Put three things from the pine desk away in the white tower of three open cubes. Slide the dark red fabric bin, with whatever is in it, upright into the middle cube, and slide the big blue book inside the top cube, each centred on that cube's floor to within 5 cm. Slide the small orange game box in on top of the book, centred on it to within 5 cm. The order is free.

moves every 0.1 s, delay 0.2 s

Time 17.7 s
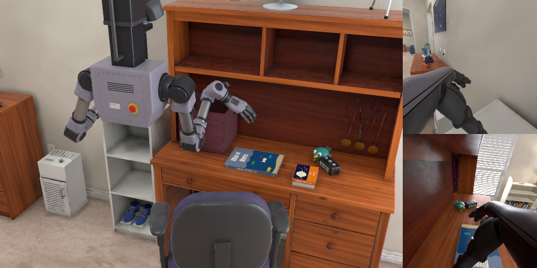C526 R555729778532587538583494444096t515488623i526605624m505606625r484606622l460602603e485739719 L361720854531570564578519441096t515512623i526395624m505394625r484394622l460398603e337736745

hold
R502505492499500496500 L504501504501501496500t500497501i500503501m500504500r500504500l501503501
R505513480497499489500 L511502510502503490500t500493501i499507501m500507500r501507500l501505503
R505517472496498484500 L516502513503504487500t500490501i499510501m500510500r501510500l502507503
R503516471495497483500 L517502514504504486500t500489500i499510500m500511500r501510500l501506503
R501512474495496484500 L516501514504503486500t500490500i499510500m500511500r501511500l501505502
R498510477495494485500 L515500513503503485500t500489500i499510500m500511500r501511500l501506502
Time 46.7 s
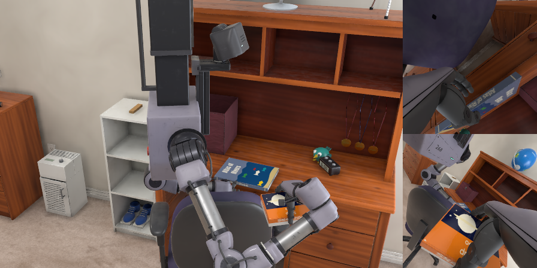C526 R567708545496596529486471595096t516485622i526609623m505606625r484607622l461597605e518716484 L539788693539477589491403479041t515481624i523425625m505425625r487424622l466424609e448740642

Ri498470506m501476500r503488502l498499500 L508500517t500498500i500502500m500502500
Ri498470506m501476500r503488502l498499500 L508500517t500495500i500503500m500502500
Ri498470506m501476500r503488503l498500500 L508500517t500503501i500499501m500500501
Ri498470506m501476500r503489503l498501499 L508500517499500501500t500501500r500501500l500501500
Ri498470506m501476500r503489503l498501499 L508500517t500499500i500503500m500504500r500504500l501504500
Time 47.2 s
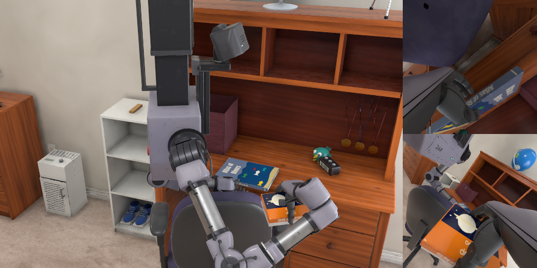C526 R567708545496596529486470595096t516485622i526609623m505606625r484606622l462595606e518716484 L543788701539477589491403479033t515476624i523428625m505428625r487427622l466427609e450742650

Ri498470506m501476500r503488502l498500500 L508500517t500495500i499506500m500506500r500505500l501505500
Ri498469506m501476500r503488502l497501499 L505500511t500496500i499506500r500505500l501505500
Ri498469506m501476500r503488502l497501499 L502500504t500496500i499506500m500505500r500505500l501505500
Ri498469506m501476500r503489503l498500500 Lt500496500i499506500m500506500r500505500l501505500
Ri498469506m501476500r503489503l497501499 Li499506500m500506500r500505500l501505500
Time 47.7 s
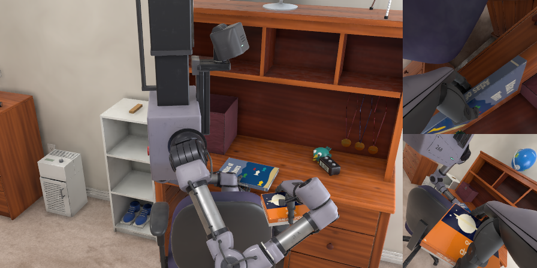C526 R567708545496596529486470594096t516485622i526609623m505606625r484606622l462596606e518716484 L546788708539478589492402480026t515474624i522433626m505433626r487432622l468432609e454743660

Ri498469506m501476500r503488503l497501499 Lt500496500i500502500m500506500r500505500l501505500
Ri498469506m501476500r503488502l497500500 Lt500496500i500501499m500500499r500505500l501505500
Ri498469506m501476500r503488502l497501499 Lt500496500r500505500l501505500
Ri498469506m501476500r503488502l497501499 Lt500499500i500504499m500503499r500501499l501505500
Ri498469506m501476500r503489502l497500499 Lt501487496i499511497m500508498r500504499
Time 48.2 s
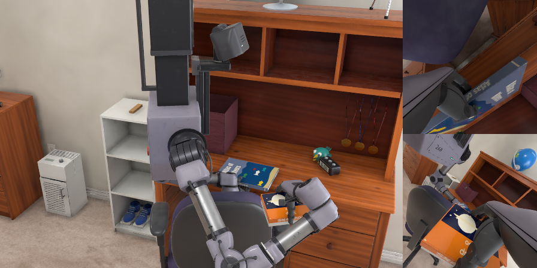C526 R567708545496596529486471595096t516485622i526609623m505606625r484606622l462596606e518716484 L546788708539478589492402480017t515469625i522437626m505437626r488438622l469440609e454743660

Ri498469506m501476500r503489503l497501499 Lt502475490i499517495m500511497r500506498
Ri498469506m501476500r503489503l497502499 Lt503469486i498519493m500511496l500503499
Ri498469506m501476500r503489503l497502499 Ll500503499
Ri498469506m501476500r503488502l497501499 Lm500511496r500506498l500503499
Ri498469506m501476500r503488502l497500500 L501498501t504470486l500502499
Ri498469506m501476500r503488502l497499500 Ll500502499
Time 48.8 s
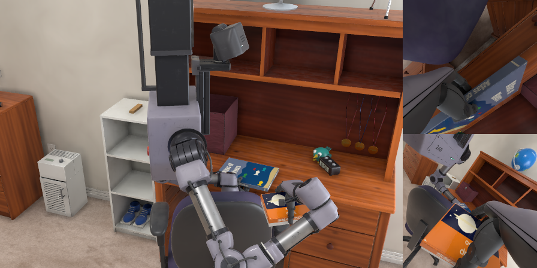C526 R567708545496596529486471595096t515485622i526609623m505606625r484607622l461597606e518716484 L546788708539478589492402480013t515467624i522439626m505439626r488439622l470443609e454743660

Ri498469506m501476500r503489502l497499500
Ri498469506m501476500r503489503l497499500 Ll499501500
Ri498469506m501476500r503489503l497499500
Ri498469506m501476500r503489503l497499501 L501498500502500498500
Ri498469506m501476500r503488502l497499501 L500495499506500496500
Ri498469506m501476500r503488502l497499501 L499490497509500495500
Ri498469506m501476500r503489502l498498500 L498483496509500495500
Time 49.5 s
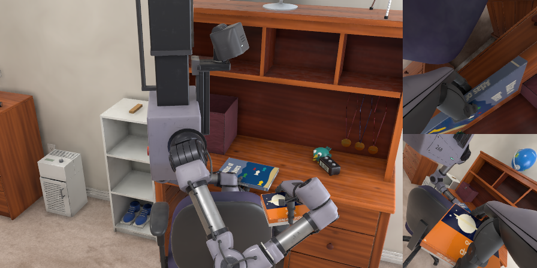C526 R567708545496596529486471595096t515485622i526609623m505606625r484607622l461597605e518716484 L546788708539477589492403479013t515467624i522439626m505439626r488439622l470442609e454743660

Ri498469506m501476500r503489503l497499500 L499475497508500495500
Ri498469506m501476500r503489503l497499500 L499468498
Ri498469506m501476500r503489503l497499501 L496466497503502499500
Ri498469506m501476500r503489502l497498501 L492470496502506499500
Ri498469506m501476500r503489502l497498501 L488475495502509499500
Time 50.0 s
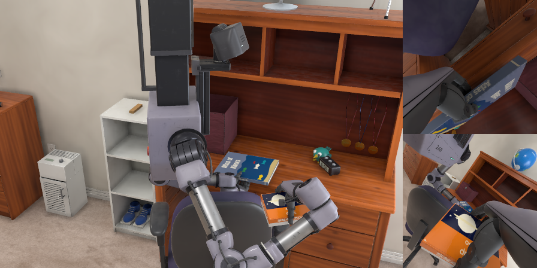C526 R567708545496596529486471595096t515485622i526609623m505606625r484607622l461597605e518716484 L545777706537465586485406469013t515467624i522439626m505439626r488440622l470443609e451742654

Ri498469506m501476500r503489502l497499500 L483480495502513499500
Ri498469506m501476500r503489502l497499500 L480485495502516498500
Ri498469506m501476500r503489502l497499500 L478486495502518498500
Ri498469506m501476500r503489502l497501499 L478486495503518499500
Ri498469506m501476500r503489503l497501499 L479487495502518499500
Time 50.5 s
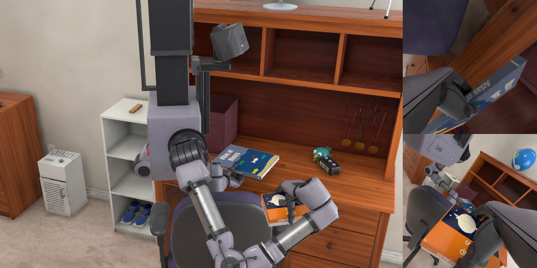C526 R567708545496596529486470595096t516485622i526609623m505606625r484606622l462596606e518716484 L538765702553466577479406473014t515467624i522439626m505439626r488440622l470443609e433733659

Ri498469506m501476500r503489503l497501499 L480487495502517498500
Ri498469506m501476500r503489503l497501499 L479486495502518498500
Ri498469506m501476500r503489502l497501499 L481488495502516498500
Ri498469506m501476500r503488502l497501499 L490493498501509498500
Ri498469506m501476500r503488502l496501499
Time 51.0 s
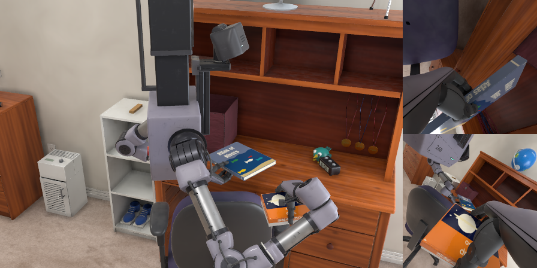C526 R567708545496596529486470594096t516485622i526609623m505606625r484607622l462595607e518716484 L527759698576465555471406480014t515467624i522439626m505439626r488440622l470443609e415713676

Ri498469506m501476500r503489502l496501499
Ri498469506m501476500r503489502l496501499 L502498501
Ri498469506m501476500r503489502l496501499
Ri498469506m501476500r503489503l496501499
Ri498469506m501476500r503489503l496501499 L501498501502500497500
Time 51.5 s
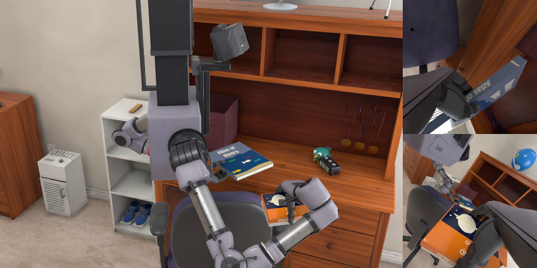C526 R567708545496596529486471595096t516485622i526609623m505606625r484606622l462595607e518716484 L524758696580465549469406483014t515467624i522439626m505439626r488440622l470443609e412708680

Ri498469506m501476500r503489503l496501499
Ri498469506m501476500r503488502l496501499
Ri498469506m501476500r503488502l496502499
Ri498469506m501476500r503489502l496502499
Ri498469506m501476500r503489502l496501499
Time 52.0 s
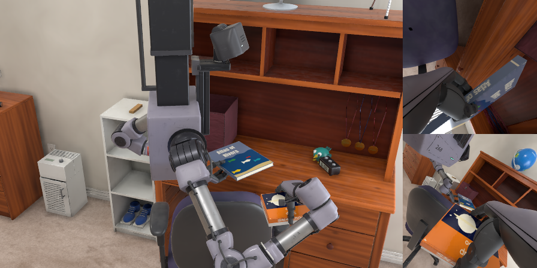C526 R567708545496596529486471595096t516485622i526609623m505606625r484606622l462595607e518716484 L524758697580464548468407482014t515467624i522439626m505439626r488440622l470443609e412709678

Ri498469506m501476500r503489502l496499500 B498501500
Ri498469506m501476500r503489503l496499500 B493504500
Ri498469506m501476500r503489503l496499500 B485508501
Ri498469506m501476500r503489503l496499500 B478512501
Ri498469506m501476500r503489502l496499500 B471516501
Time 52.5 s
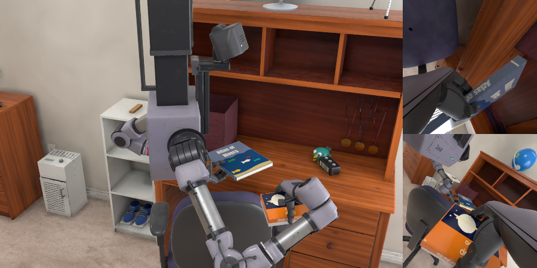C526 R566708545496596529486471595096t515485622i526609623m505606625r484607622l461597606e517716484 L524758697580464548468407482014t515467624i522439626m505439626r488440622l470443609e411709679

Ri498469506m501476500r503489502l496499500 B466518502
Ri498469506m501476500r503489502l496498501 B460521502
Ri498469506m501476500r503489502l496498501 B455524502
Ri498469506m501476500r503489503l496498501 B450527502
Ri498469506m501476500r503489503l496498500 B445530503
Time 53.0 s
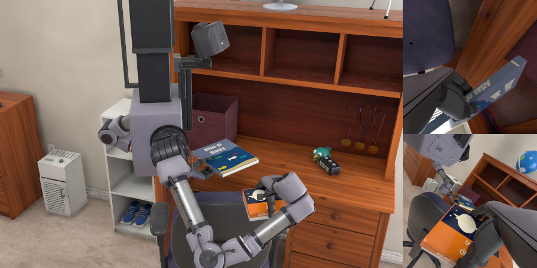C526 R549708553496596529485471594096t515485622i526609623m505606625r484607622l461597606e501716492 L506758705579464549469407482014t515467624i522439626m505439626r488440622l470443609e393709686

Ri498469506m501476500r503489503l496499500 L500498502 B442531503
Ri498469506m501476500r503489502l496499500 B441532503
Ri498469506m501476500r503489502l496499500 B440533503
Ri498469506m501476500r503489502l496498500 B438534503
Ri498469506m501476500r503489502l496498500 B438533502
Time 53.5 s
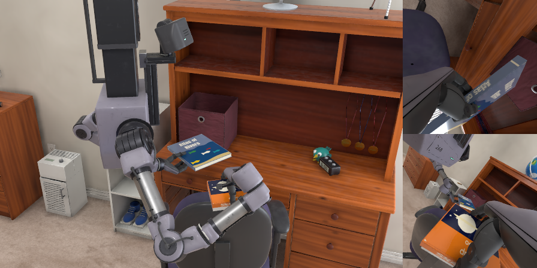C526 R518709568495596529484471594096t515485622i526609623m505606625r484607622l461597606e471716506 L473758719579464550469407481014t515467624i522439626m505439626r488440622l470443609e362708699

Ri498469506m501476500r503489502l496499501 B438533502
Ri498469506m501476500r503489503l496499501 B439532503
Ri498469506m501476500r503489503l496498501 B441531503
Ri498469506m501476500r503489503l496498501 B444530503
Ri498469506m501476500r503489502l496498500 B447529502
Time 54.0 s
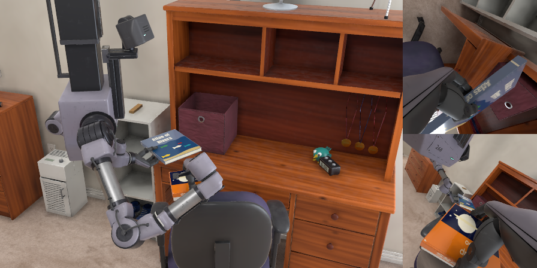C526 R483708584495596529483471594096t515485622i526609623m505606625r484607622l461597606e437716522 L437758735578464550469407481014t515467624i522439626m505439626r488440622l470443609e325708714

Ri498469506m501476500r503489502l496499500 B452526502
Ri498469506m501476500r503489502l496499500 B457523502
Ri498469506m501476500r503489502l496501499 B461521502
Ri498469506m501476500r503489502l496501499 B467518502
Ri498469506m501476500r503489502l496501499 B474514501
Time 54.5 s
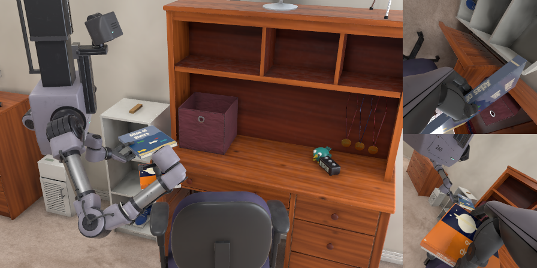C526 R455709597495596529483471594096t516485622i526609623m505606625r484606622l462595607e409716534 L407758748578464551469407481014t515467624i522439626m505439626r488440622l470443609e296708725

Ri498469506m501476500r503489503l495501499 B481510501
Ri498469506m501476500r503489503l495501499 B487507501
Ri498469506m501476500r503489503l495501499
Ri498469506m501476500r503489502l495501499
Ri498469506m501476500r503489502l495501499
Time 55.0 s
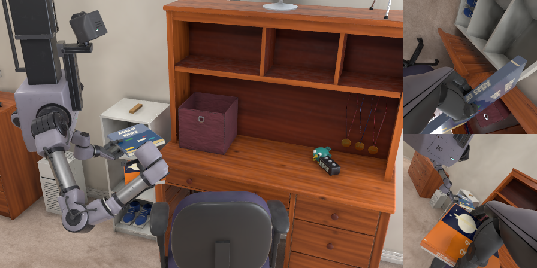C526 R441708603495596529482471594096t515485622i526609623m505606625r484607622l462595607e395716540 L393758753578464551469407481014t515467624i522439626m505439626r488440622l470443609e281708731

Ri498469506m501476500r503489502l495501499
Ri498469506m501476500r503489502l495501499
Ri498469506m501476500r503489502l495501499
Ri498469506m501476500r503489502l495501499
Ri498469506m501476500r503489502l495501499
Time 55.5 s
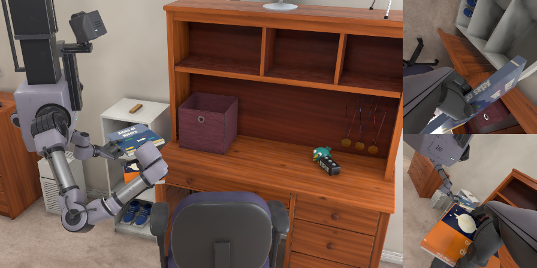C526 R441708603495596529482471594096t516485622i526609623m505606625r484606622l462595607e395716540 L393758753578464552469407480014t515467624i522439626m505439626r488440622l470443609e281708731

Ri498469506m501476500r503489503l495501499
Ri498469506m501476500r503489503l495501499
Ri498469506m501476500r503489503l495501499 L500499501m500510496r500506497l500501500
Ri498469506m501476500r503489502l495501499 L492512509500494499500
Ri498469506m501476500r503489502l495501499 L482529518500487499500
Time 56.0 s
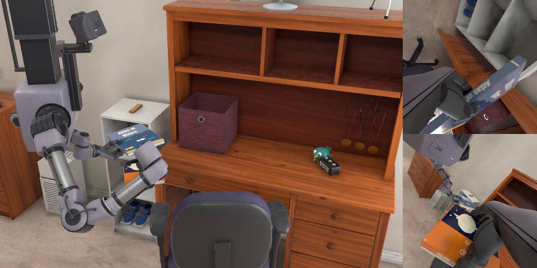C526 R441708603495596529482471594096t515485622i526609623m505606625r484607622l462595607e395716540 L392758754578464552469407480014t515467624i522439626m505439626r488440622l470443609e281708731

Ri498469506m501476500r503489502l495501499 L477538523499483500500t503469486m500509497r500504498l500501500
Ri498469506m501476500r503489502l494501499 L476539524499482500500
Ri498469506m501476500r503489502l494501499 L476538525499481500500
Ri498469506m501476500r503489502l494501499 L476538525499482500500
Ri498469506m501476500r503489503l494500499 L477539525499482500500
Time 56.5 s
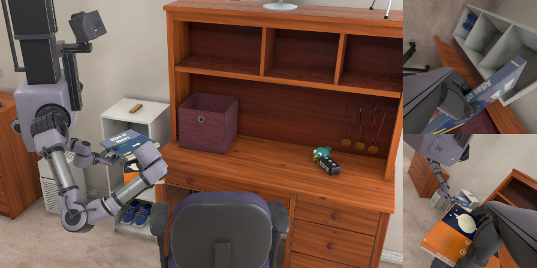C526 R441708603495596529482471594096t516485622i526609623m505606625r484606622l462595607e395716540 L383773763565466568476406476014t516467624i522439626m505438626r488440621l470444609e284715724

Ri498469506m501476500r503489503l494500499 L477539526499482500500
Ri498469506m501476500r503489503l494500499 L481537528499484500500
Ri498469506m501476500r503489502l494501499 L486535531499486500500r500503499l500502500
Ri498469506m501476500r504489502l494501499 L495530535500490500500
Ri498469506m501476500r504489502l494501499 L502526539500493500500
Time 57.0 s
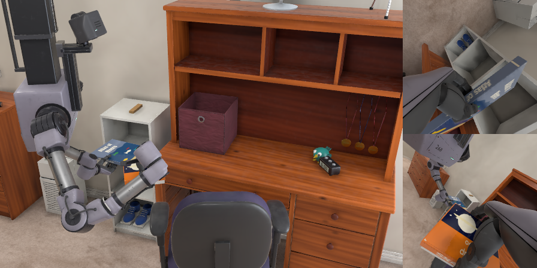C526 R441708603495596529482471594096t516485622i526609623m505606625r484607622l462595607e395716540 L369795777541470586486405473014t515467624i522439626m505438626r488440621l470444609e295726724

Ri498469506m501476500r504489502l494501499 L509523542l500503499
Ri498469506m501476500r504489502l494501499 L514521544
Ri498469506m501476500r504489502l494501499 L516520544501499499500
Ri498469506m501476500r504489502l494500499 L515518543
Ri498469506m501476500r504489503l494500499 L513515538500500500500
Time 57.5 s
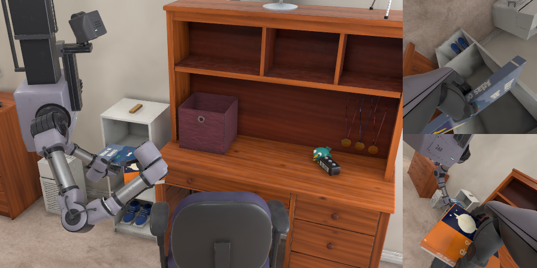C526 R441708603495596529482471594096t515485622i526609623m505606625r484606622l462595607e395716540 L371810798532471590490404473014t515467624i522438626m505438626r488440621l470445609e311734734

Ri498469506m501476500r504489503l494500499 L510510531499500500500
Ri498469506m501476500r504489503l494501499 L508506525498500500500
Ri498469506m501476500r504489502l494501499 L507505521497500502500t502474489i499516494m500508497r500503499l500501500
Ri498469506m501476500r504489502l493501499 L507505520497500502500t501488496i500507498m500504499r500501500l500501500
Rt497522502i498469506m501476500r504489502l493501499 L507504519498500501500t501500500i500499500m500499500r500501500l500501500
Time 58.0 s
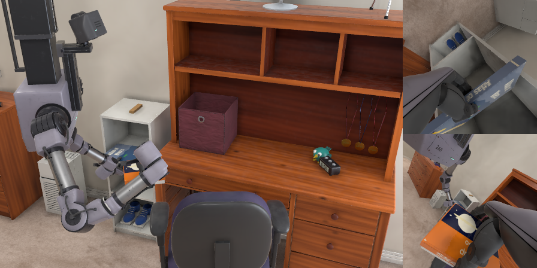C526 R441708603495596529482471594096t515485622i526609623m505606625r484607622l462595607e395716540 L377818815531474591490404475014t515467624i522439626m505438626r488440621l470445609e327737742

Ri498469506m501476500r504489502l493501499 L505502514499500500500t501500500r500499500l500501499
Ri498469506m501476500r504489502l493500499 Lt500501500i500499500m500499500l500500499
Rt497521502i498470506m501476500r504489502l494500499 Li500499500m500499500r500499499
Ri498470506m501476500r504489503l494500499 Lt500502500i500498500m500498500r500498500l500499500
Ri498470506m501476500r504489503l493500499 Lt500506500i501494500m500494500r499494500l499497500
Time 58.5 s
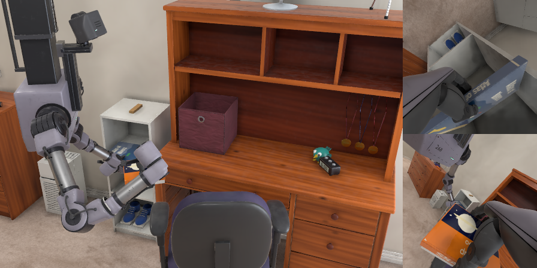C526 R441708603495596529482471594096t516486622i526609623m505606625r484607622l462596606e395716540 L380821823532478592493403479017t515469624i522437626m505437626r488438621l470442609e334737745

Ri498470506m501476500r504489503l493501499 Lt500508500i501491499m500491499r499491500l498491500
Ri498469506m501476500r504489502l493501499 Lt500508500r499491500l497484499
Ri498469506m501476500r504489502l493501499 Li500496500m500496500r500495500l498488500
Ri498469506m501476500r504489502l493500499 Lt500502500
Ri498470506m501476500r504489502l493500499 L500501498
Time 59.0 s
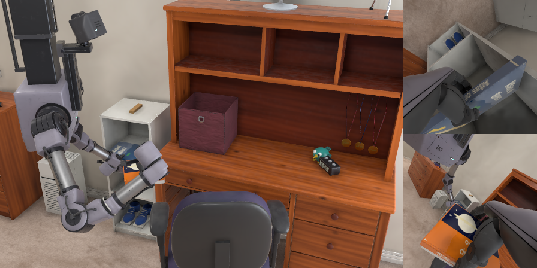C526 R441708603495596529482471594096t516485622i526609623m505606625r484606622l462596606e395716540 L380820823532477592493403479035t515478624i523428625m505428625r487428621l467429609e334737745

Ri498470506m501476500r504489502l493500499
Ri498469506m501476500r504489502l493501499 L500501499l500501500
Ri498469506m501476500r504489502l493501499
Ri498469506m501476500r504489503l493501499
Ri498470506m501476500r504489503l493500499 L500500496499500500500
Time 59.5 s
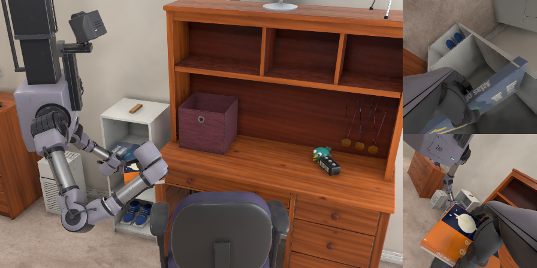C526 R441708603495596529482471594096t516485622i526609623m505606625r484606622l462595607e395716540 L380821823532478592493403479037t515479624i523427626m505427626r487427621l466427609e334737745

Ri498470506m501476500r504489503l493500499 L498499483496500501500
Ri498470506m501476500r504489502l493500499 L495500473493501502500
Ri498469506m501476500r504489502l493501499 L494503472490501503500
Ri498469506m501476500r504489502l493501499 L496506477489501504500
Ri498469506m501476500r504489502l493501499 L499510488488501505500
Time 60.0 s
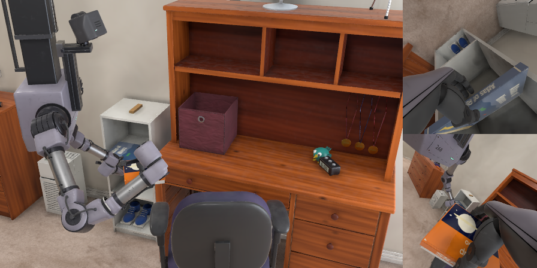C526 R441708603495596529482471594096t516485622i526609623m505606625r484606622l462595607e395716540 L378821815533485593495401486037t515479624i523427626m505427626r487427621l466427609e327736745

Rt496521502i498470506m501476500r504489502l493500499 L502511500488500504500
Ri498470506m501476500r504489502l493500499 L505506512
Ri498469506m501476500r504489502l493500499 L508502520
Rt496521502i498469506m501476500r504489503l493501499 L509500523
Ri498470506m501476500r504489503l492501499 L510499526
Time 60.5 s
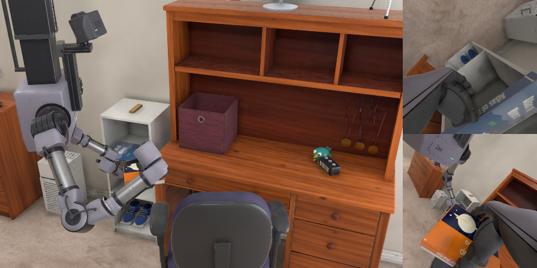C526 R441708603495596529482471594096t516485622i526609623m505606625r484606622l462595607e395716540 L379826813533503594501400503037t515479624i523427626m505427626r487427621l466427609e324732749

Ri498470506m501476500r504489503l492501499 L510499528
Ri498470506m501476500r504489502l493500499 L510499527
Ri498470506m501476500r504489502l493499499 L509499525
Ri498470506m501476500r504489502l493499499 L508499522499500500500
Ri498469506m501476500r504489502l492501499 L505499513
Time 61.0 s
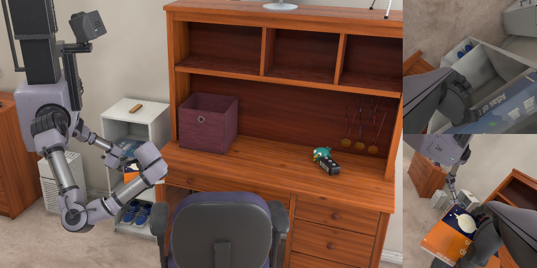C526 R441708603495596529482471594096t516485622i526609623m505606625r484607622l462596606e395716540 L383826826533503594501400503036t515478624i523427626m505427626r487427621l466427609e333732754

Ri498469506m501476500r504489502l492501498 L502499506
Ri498470506m501476500r504489502l492501499 Lt500501501
Ri498470506m501476500r504489503l492500499
Ri498470506m501476500r504489503l492500499
Ri498470506m501476500r504489503l492499499 L500500500t500501500
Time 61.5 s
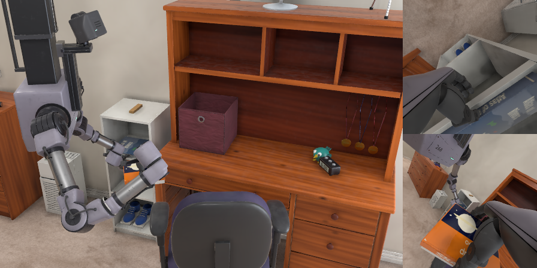C526 R441708603495596529482471594096t516485622i526609623m505606625r484607622l462596606e395716540 L385826830533503594501400503036t515478625i523427626m505427626r487427621l466427609e338732756

Ri498470506m501476500r504488502l492500499 L495499486
Ri498470506m501476500r504488502l492501498 L488497465500501500500
Ri498469506m501476500r504489502l492501498 L480496451
Ri498469506m502476500r504489502l492501498 L478493449501500500500
Ri499470506m502476500r504489502l492501498 L478489452503500500500
Ri499470506m502476500r504489502l492501498 L478485455504500499500
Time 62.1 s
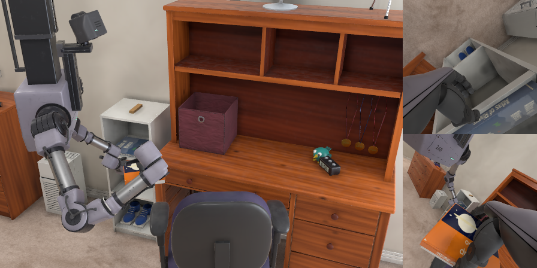C526 R441708603495596529482470594096t516485622i526609623m505606625r484606622l462595607e395716540 L381825818534504594501400504037t515479625i523427626m505427626r487427621l466427609e326731752

Ri499470506m502476500r504489503l492501498 L476483455504499498500
Ri499469506m502476500r504489503l492501498 L475483456505499498500
Ri499469506m502476500r504489503l492501498 L475482455505499498500
Ri499470506m502476500r504488502l492501498 L475482454505499498500
Ri499470506m502476500r504488502l492501498 L476483456505499499500
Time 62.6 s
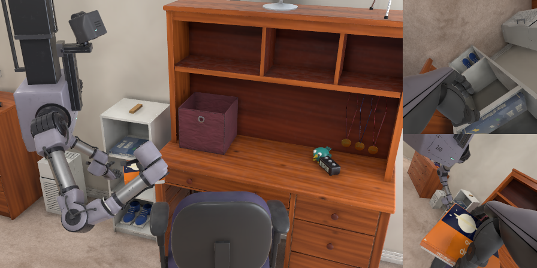C526 R441708603495596529482470594096t516485622i526609623m505606625r484607622l462595607e395716540 L368817793533498594500400499037t515479625i523427626m505427626r487427621l466427609e307728741

Ri499470506m502476500r504489502l492501498 L476482456506499499500
Ri499469506m502476500r504489502l492501498 L483487468
Ri499469506m502476500r504489502l492501498 L492494485502499499500
Ri499470506m502476500r504489502l492501498
Ri499470506m502476500r504489503l491501498
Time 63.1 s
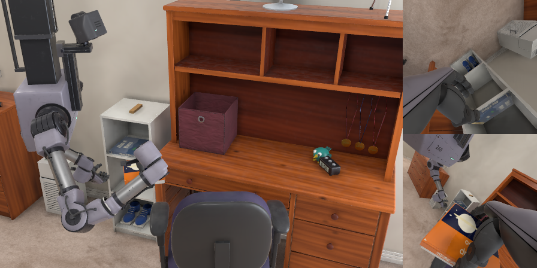C526 R441708603495596529482471594096t516485622i526609623m505606625r484606622l462595607e395716540 L356808771532491594498400491037t515479625i523427626m505427626r487427621l466427609e292724722

Ri499470506m502476500r504489503l491501498
Ri499470506m502476500r504489503l491501498 B500502501
Ri499470506m502476500r504488502l491501498 B499508504
Ri499469506m502476500r504488502l491501498 B497515507
Ri499469506m502476500r504489502l491501498 B496522511
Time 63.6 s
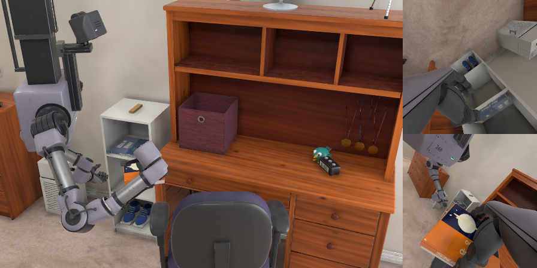C526 R441708604495596529482471594096t516485622i526609623m505606625r484607622l462595607e395716541 L355808770531490595497400491037t515479625i523427626m505427626r487427621l466427609e292724721

Ri499470506m502476500r504489502l491500498 B495529515
Ri499470506m502476500r504489502l491500498 B494536518
Ri499470506m502476500r504489503l491500498 B493541520
Ri499469506m502476500r504489503l491501498 B492548524
Ri499470506m502476500r504489503l491501498 B491553527
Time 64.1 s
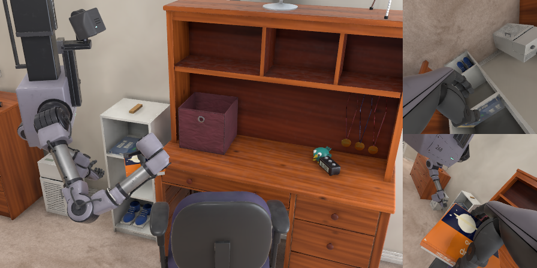C526 R440708620493596529478471593096t516485622i526609623m505606625r484606622l462595607e397716556 L346808783527490596497400490037t515479625i523427626m505427626r487427621l466427609e285724731

Ri499470506m502476500r504488502l491501498 B490556528
Ri499470506m502476500r504488502l491501498 B489561530
Ri499469506m502476500r504489502l491501498 B488563532
Ri499469506m502476500r504489502l491501498 B488566534
Ri499470506m502476500r504489502l491501498 B487569535
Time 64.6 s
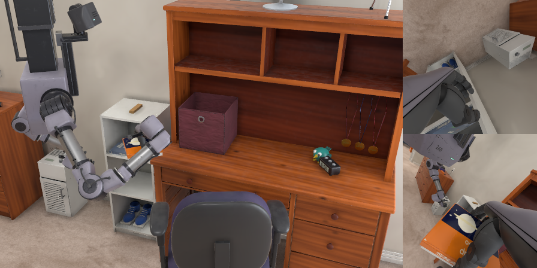C526 R433708659490596528468471590096t516485622i526609623m505606625r484606622l462595607e397716590 L324808811517490598498401490037t515479625i523427626m505427626r487427621l466427609e268724753

Ri499470506m502476500r504489502l491500498 B487571535
Ri499470506m502476500r504489503l491500498 B487572535
Ri499470506m502476500r504489503l491500498 B487572536
Ri499470506m502476500r504489503l491501498 B487570535
Ri499470506m502476500r504488502l491501498 B487568534
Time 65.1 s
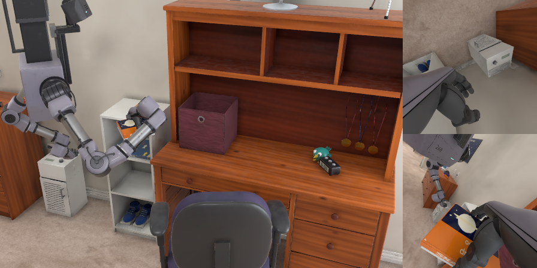C526 R419708706487596526457471585096t516485622i526609623m505606625r484607622l462595607e393716633 L291808843504490599500401490037t515479625i523427626m505427626r487427621l466427609e244724778

Ri499470506m502476500r504488502l491501498 B487567534
Ri499469506m502476500r504489502l491501498 B488563532
Ri499469506m502476500r504489502l491501498 B489559530
Ri499470506m502476500r504489502l490501498 B490556528
Ri499470506m502476500r504489503l490501498 B491551526
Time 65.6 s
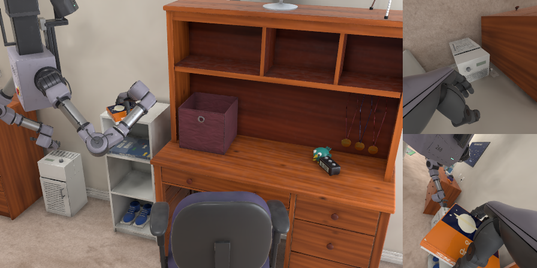C526 R399709751483596524446470579096t516485622i526609623m505606625r484606622l462595607e382716675 L254807870491490599501401490037t515479625i523427626m505427626r487427621l466427609e216724799

Ri499470506m502476500r504489503l490500498 B492546523
Ri499470506m502476500r504489503l490500498 B494540520
Ri499470506m502476500r504488502l490500498 B495534517
Ri499470506m502476500r504488502l490501498 B495527514
Ri499469506m502476500r504489502l490501498 B496521510
